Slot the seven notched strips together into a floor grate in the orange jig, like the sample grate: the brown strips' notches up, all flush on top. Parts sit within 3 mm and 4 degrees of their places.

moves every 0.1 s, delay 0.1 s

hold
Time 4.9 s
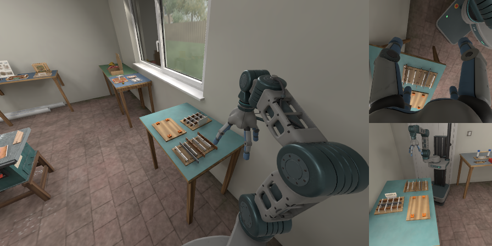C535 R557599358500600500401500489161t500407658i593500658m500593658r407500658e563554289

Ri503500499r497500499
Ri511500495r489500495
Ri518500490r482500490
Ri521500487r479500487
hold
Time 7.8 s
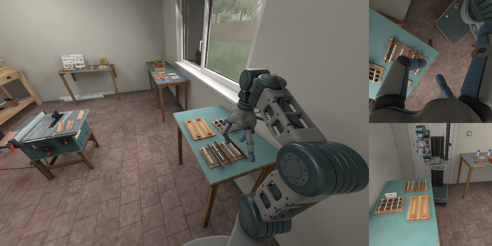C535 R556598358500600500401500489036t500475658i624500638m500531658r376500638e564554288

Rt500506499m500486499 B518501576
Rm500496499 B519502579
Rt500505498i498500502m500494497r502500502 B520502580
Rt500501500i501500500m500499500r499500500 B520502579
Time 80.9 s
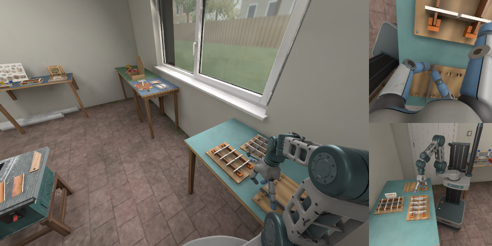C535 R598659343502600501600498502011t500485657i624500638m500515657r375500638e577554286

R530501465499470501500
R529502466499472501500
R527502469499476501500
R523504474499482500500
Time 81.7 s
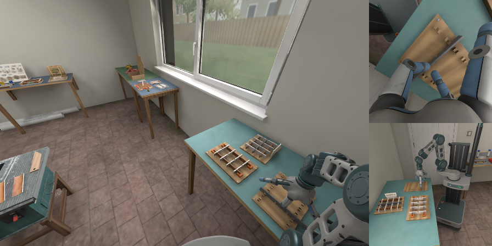C535 R616662321500600500584500554011t500485657i624500638m500515657r375500638e583554273

hold
hold
hold
R500507500
R500513500
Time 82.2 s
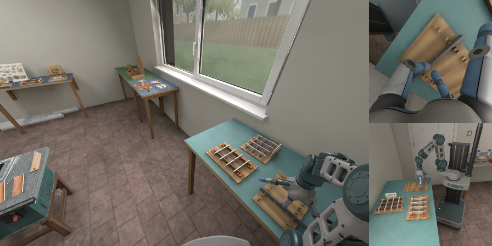C535 R617662321500600500584500554011t500485657i624500638m500515657r375500638e583555273

R499515500
R499514500
R500511500
R501506500
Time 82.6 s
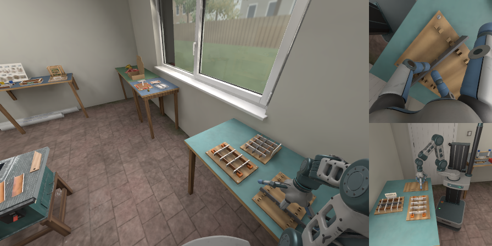C535 R616668321500600500584500554011t500485657i624500638m500515657r375500638e585555277

R500503500
hold
hold
hold
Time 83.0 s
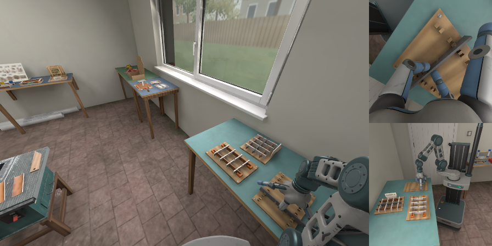C535 R617670321500600500584500554011t500485657i624500638m500515657r375500638e586555278

Rt500505500m500496500
hold
Rt500505500m500496500
Rt500505500m500495500
Rt500503499m500495498
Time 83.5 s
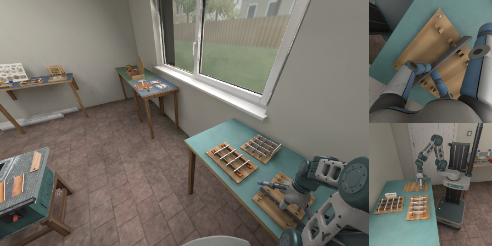C535 R617669321500600500584500554004t500489658i624500638m500512657r375500638e586555278

Rt500510494i497500503m500484491r503500503
Rt500516488i494500506m500475482r506500506
Rt500518487m500472479r507500506
Rt500518488i493500506m500472480r507500506
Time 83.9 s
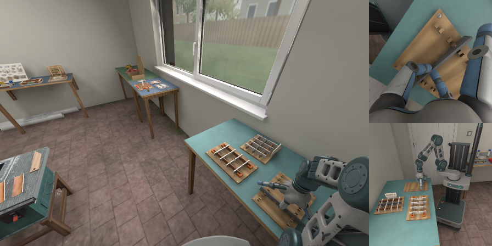C535 R617670321500600500584500554000t500491657i622500640m500510657r378500640e586555278

Ri492500506m500473481r507500506
Rt500518489i492500506r507500505
Rr507500505
Ri493500505
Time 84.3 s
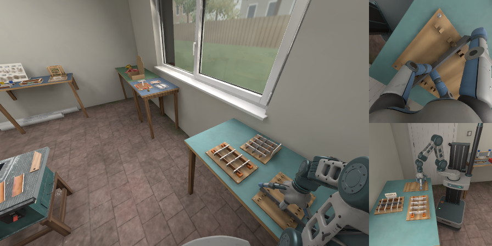C535 R617670321500600500584500554000t500491656i615500645m500509656r384500645e586555278

Rt500517490i507500494r493500494
Ri509500492r490500491
Ri509500492r490500491
Ri508500493
Ri503500498r499500500
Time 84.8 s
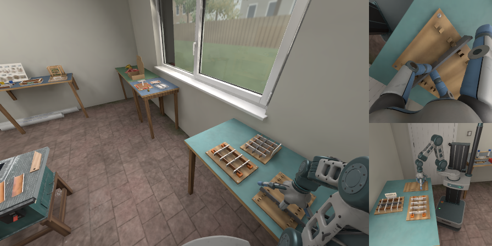C535 R617670321500600500584500554000t500491656i623500639m500509656r377500639e586555278

hold
hold
hold
hold
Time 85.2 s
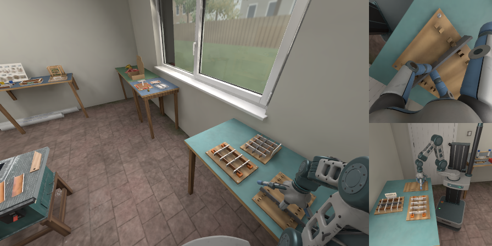C535 R617670321500600500584500554000t500491656i625500637m500509656r376500638e586555278

hold
R500492500
R499483502
R493477511
R487475523
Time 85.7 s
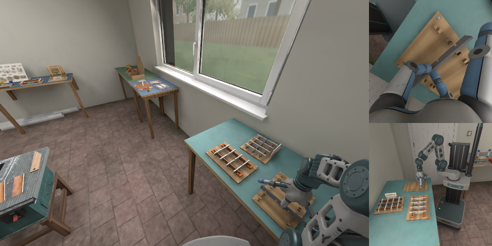C535 R616665322500600500584500554000t500491656i625500637m500509656r376500638e584555276

R480479538
R474486549e498501525
R470492555e499503533
R469495555
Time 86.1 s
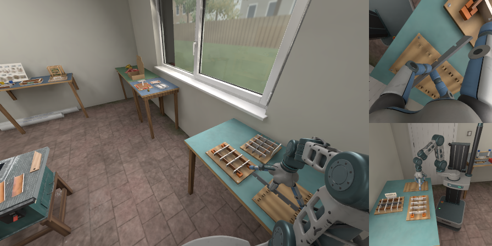C535 R607657339500600500584500554000t500491656i625500637m500509656r376500638e581555281

R470497556
R470499555
R470500555
R470500555501499500500
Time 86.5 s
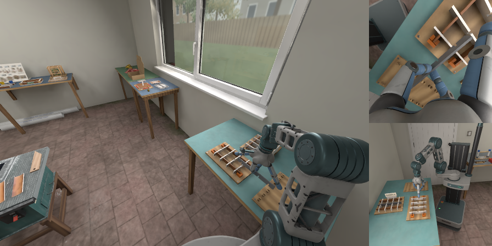C535 R596656360500600499584501554000t500491656i625500637m500509656r376500638e579557299

R470501555
R471503554
R474505547
R479507537
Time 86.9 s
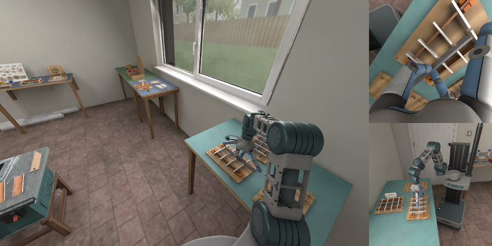C535 R582657386500600499584501555000t500491656i625500637m500509656r376500638e574562318

R488510523
R494511511
R498507504
hold
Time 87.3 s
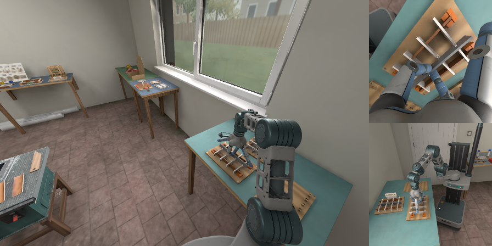C535 R577661394500600500584500555000t500491656i625500637m500509656r376500638e571566329

hold
R501500499
hold
R500500500
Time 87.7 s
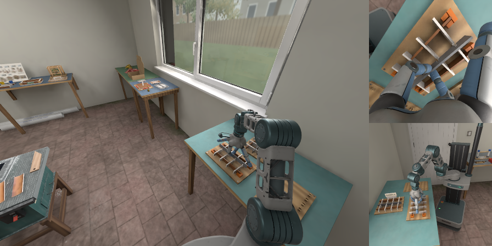C535 R577661395500600500584500555000t500491656i625500637m500509656r376500638e571566329

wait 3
R500501500500500499500
R499503501500500498500e500503500
R498505501
R499506500
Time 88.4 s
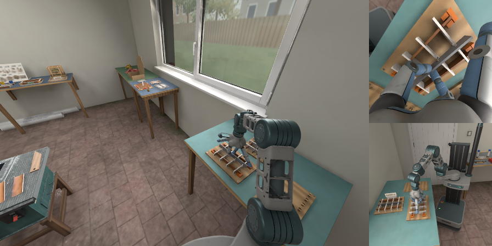C535 R577662395501600500584499555000t500491656i625500637m500509656r376500638e571567329

R500506500
R500506500
R500505500
R500505500
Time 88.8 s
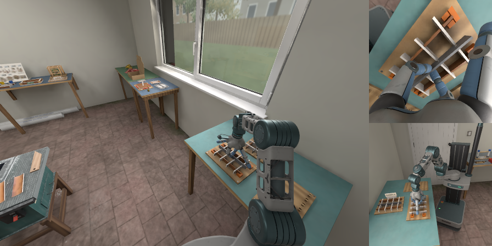C535 R576665395502600500584499555000t500491656i625500637m500509656r376500638e571568330

R500505500
R500506500
R500506500
R500506500
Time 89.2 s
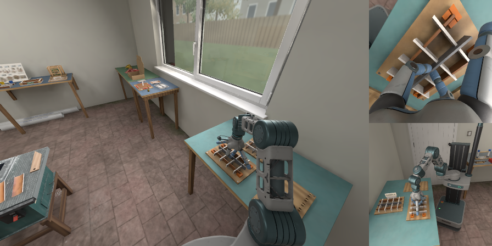C535 R576667395502600500584499555000t500491656i625500637m500509656r376500638e571569331

R500506500
hold
hold
R500501500
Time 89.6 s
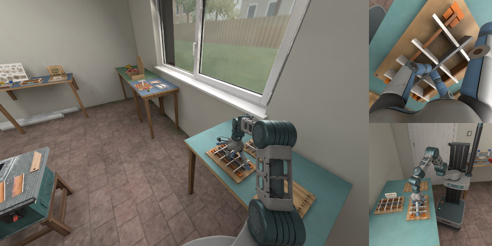C535 R576669395502600500584499555000t500491656i625500637m500509656r376500638e571569332

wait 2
Rt500511494m500482489
Rt500503499m500496498
Rt500498500m500502500
Rt500496500m500504500
Rt500494500m500506500
Rt500493500m500507500
Ri499500501
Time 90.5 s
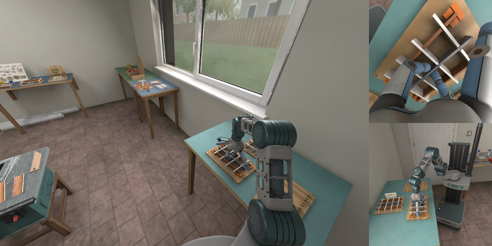C535 R576669395502600500584499555009t500486657i625500637m500514657r376500638e571569332

Rt500497501
R500498500m500501501
R500491500
R500482500
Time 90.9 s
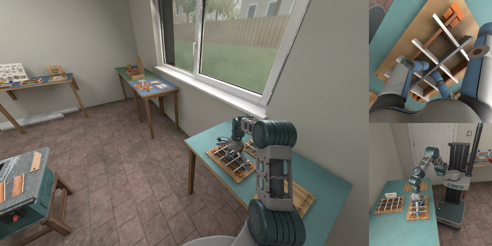C535 R576669395502600500584499555017t500482658i624500638m500518657r376500638e571569332

R500471500
R500464500500500501500
R500461500
R500465500
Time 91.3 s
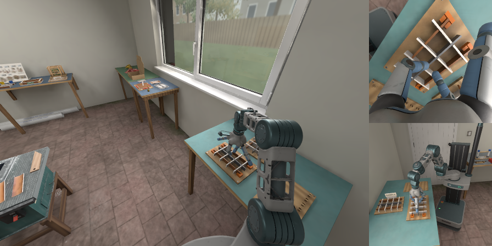C535 R576656395501600501584499555017t500482658i624500638m500518658r376500638e570566328

R500473500
R499483500499500501500
R500492500
hold
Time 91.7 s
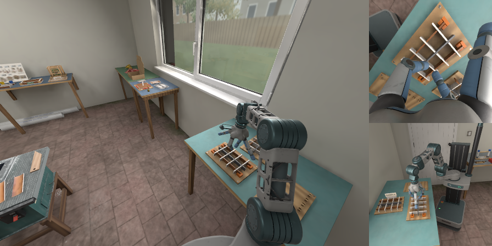C535 R576646395500600500584500555017t500482658i624500638m500518658r376500638e570563325

hold
hold
hold
hold
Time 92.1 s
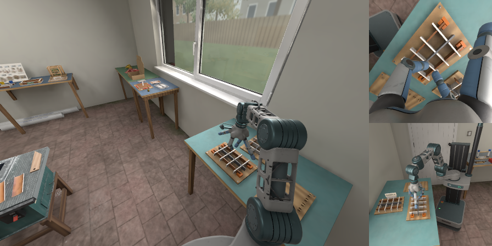C535 R576645395500600500584500555017t500482658i624500638m500518658r376500638e570563325

hold
hold
hold
hold
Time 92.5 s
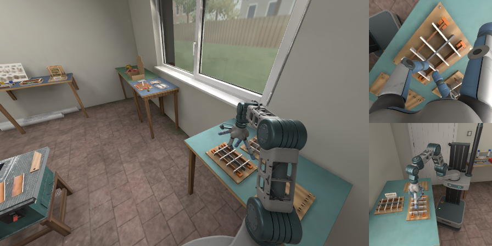C535 R576645395500600500584500555017t500482658i624500638m500518658r376500638e570563325

done
